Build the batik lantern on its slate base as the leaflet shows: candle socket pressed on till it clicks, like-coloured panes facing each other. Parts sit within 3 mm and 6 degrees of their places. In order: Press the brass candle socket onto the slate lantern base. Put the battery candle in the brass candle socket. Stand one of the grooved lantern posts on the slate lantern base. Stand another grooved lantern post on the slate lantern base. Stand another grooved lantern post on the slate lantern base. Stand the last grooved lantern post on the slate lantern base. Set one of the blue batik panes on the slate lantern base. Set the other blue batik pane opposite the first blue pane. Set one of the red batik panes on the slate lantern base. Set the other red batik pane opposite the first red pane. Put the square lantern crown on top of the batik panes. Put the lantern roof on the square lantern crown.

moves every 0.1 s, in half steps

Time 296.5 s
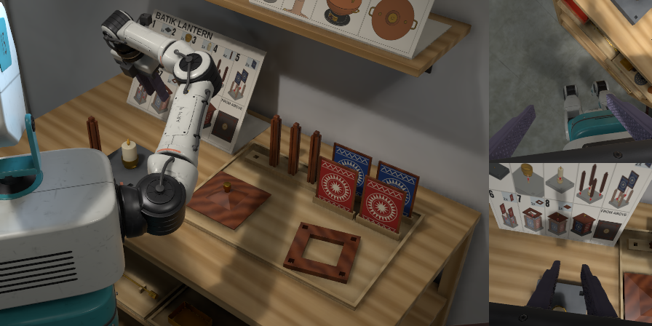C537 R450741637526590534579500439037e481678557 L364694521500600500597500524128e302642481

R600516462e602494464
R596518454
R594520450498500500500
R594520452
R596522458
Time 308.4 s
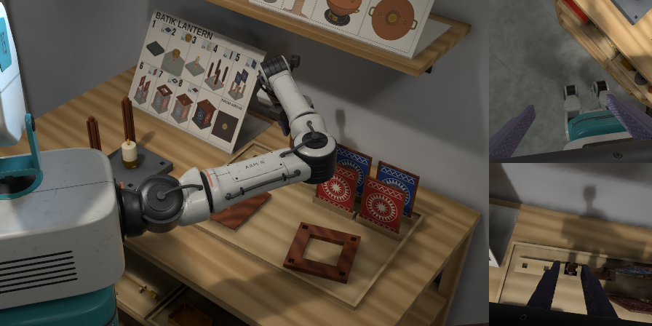C537 R538755611525591534581500441037e536696514 L364694521500600500597500524128e302642481

R508534514
R506522510
R504512504
hold
hold
hold
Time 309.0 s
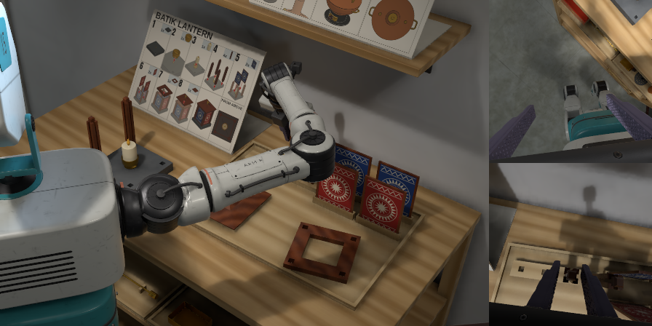C537 R539759613525591534581500441037e535696516 L364694521500600500597500525128e302642481

R500500500500500500462
hold
hold
hold
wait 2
R498492500
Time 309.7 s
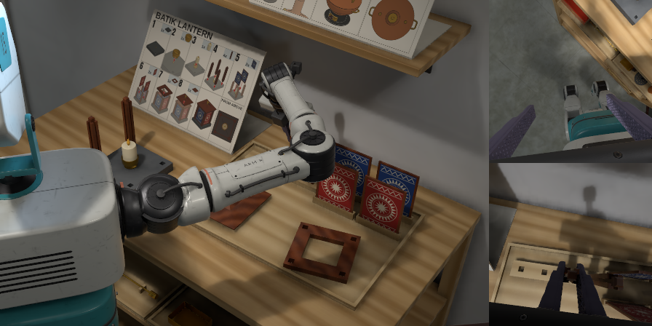C537 R539759613525591534581500441019e535696516 L364694521500600500597500525128e302642481

R498476500
R492468500
R478472498
R454478492
R428478488
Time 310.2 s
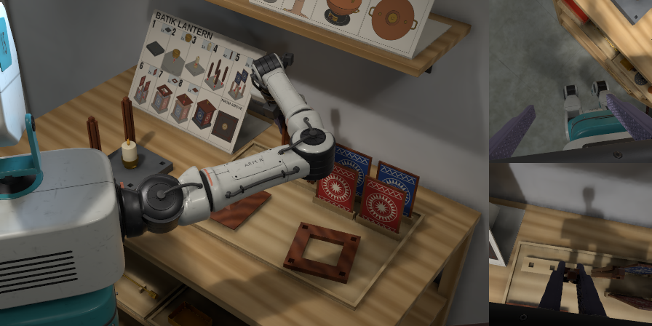C537 R531752612525590534581500441019e535695516 L364694521500600500597500524128e302642481

R410476486
R402476486498502500500
R400478486e482474530
R400480486e478468532
R402480484500502502500e476468532
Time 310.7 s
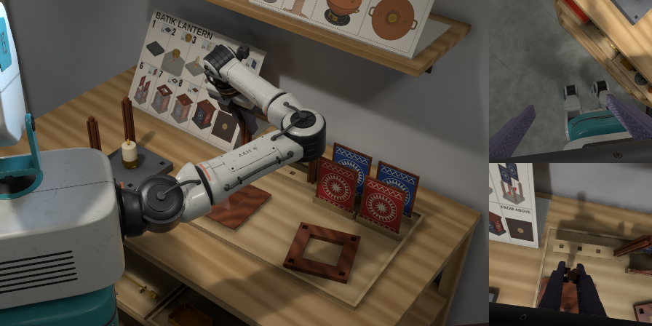C537 R505746608526590534580499440019e531690523 L364694521500600500597500525128e302642481

R402480484e470468538
R400484486e464468542
R400492486e458466544
R400498486498502502500
R400504486
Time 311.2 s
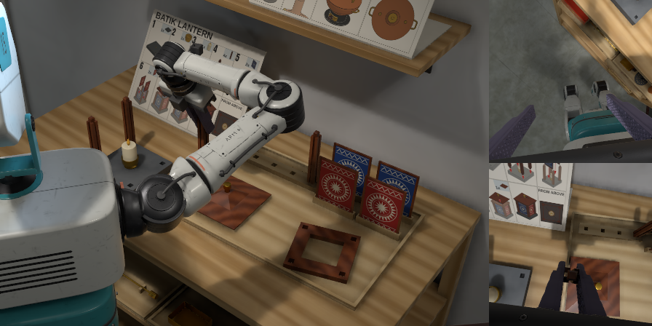C537 R477743604526591533579500438019e520681534 L364694521500600500597500525128e302642481

R400512484
R400514484500500500500
R400514484
R400516484500502502500
R402518484e424486540
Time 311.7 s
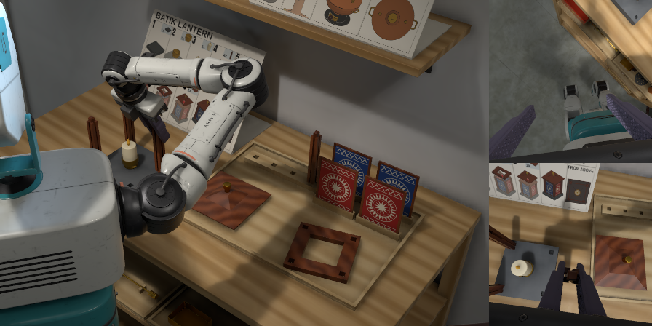C537 R452747600527591533578499438019e503676548 L364694521500600500597500524128e302642481

R406518486e422490536
R416518486500500500500e428496530
R434516490e442500522
R458514494e464500512
R480516498500500502500
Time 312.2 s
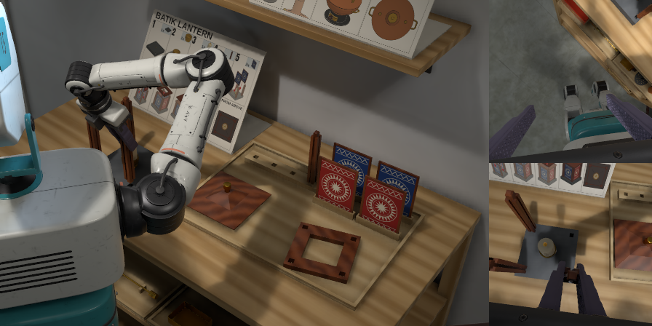C537 R433751597527590533578499437019e485675555 L364694521500600500597500524128e302642481

R494514500
R500508500
hold
R500500500
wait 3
R502504502
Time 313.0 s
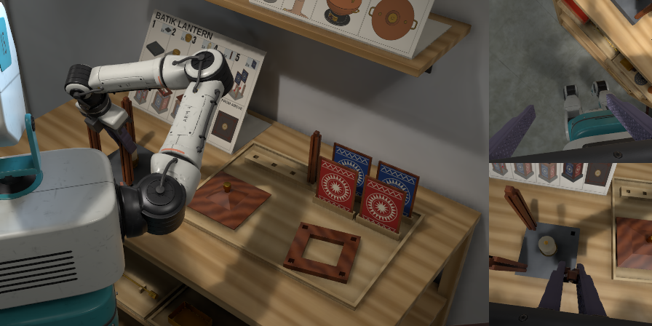C537 R432753597527591533578500437019e484676556 L364694521500600500597500525128e302642481

R504508504502500498500
R504512504
R500514500
R500516500
R500516500
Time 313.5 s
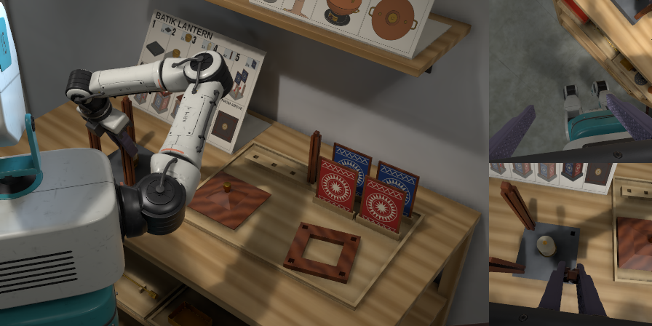C537 R432756598527590533578500437019e484677556 L364694521500600500597500525128e302642481

hold
hold
R500502500500500500518
hold
hold
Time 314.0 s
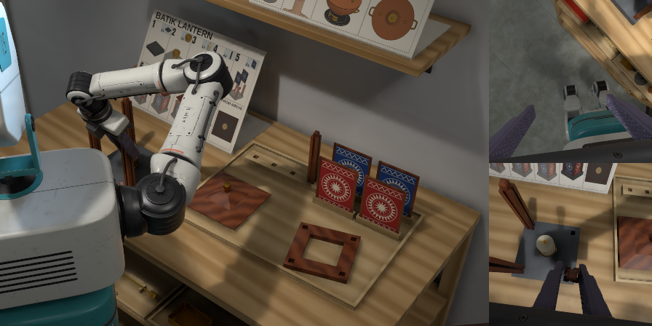C537 R432758598528590533578500437036e484677556 L364694521500600500597500524128e302642481

hold
R500498500
R496480496
R492464492
R496462494500502500500
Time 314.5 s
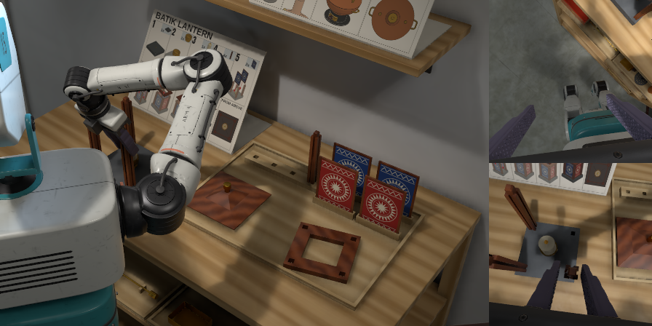C537 R431753597527590533578500437037e484676556 L364694521500600500597500525128e302642481

R506468504500506500500
R526472526500516500500
R548472548502526498500
R564470560502532496500
R572470562502534496500
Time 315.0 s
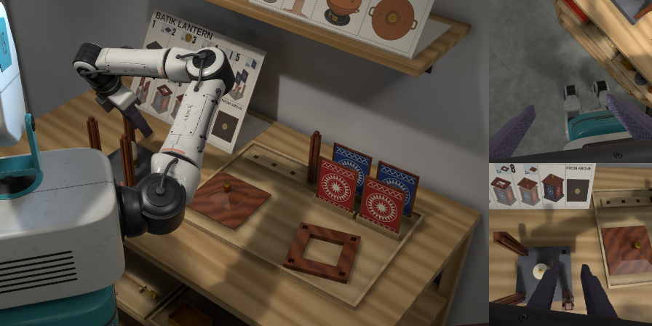C537 R443745607535589527563499422037e485674555 L364694521500600500597500524128e302642481

R576474560504534496500
R580478558504536496500
R588482552502536496500
R592488544502536496500
R596496532504536496500e508504500
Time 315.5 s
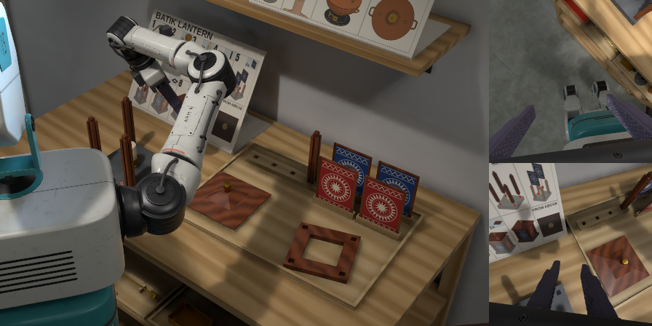C537 R466740621545588515532499405037e486676555 L364694521500600500597500524128e302642481

R598502522504536494500
R600508510502536494500
R602516498502536496500
R602520490502536496500
R600524484500534494500
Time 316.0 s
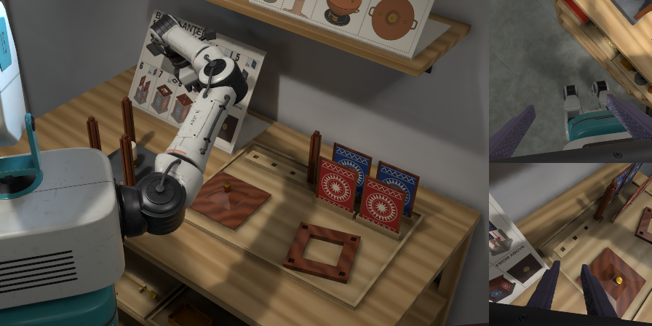C537 R491743622551586501502500400037e491679554 L364694521500600500597500525128e302642481

R596526480500534494500
R596526478500536496500
R598524478500536496500
R598522480500536496500
R596520478498536496500
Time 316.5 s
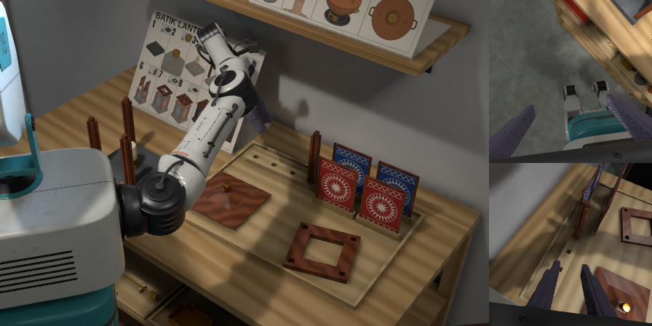C537 R521750615551584481465500406037e497686554 L364694521500600500597500525128e302642481

R594518474498536496500
R586518468500532494500
R574516466500528494500
R556512470498520496500
R534510478498512498500
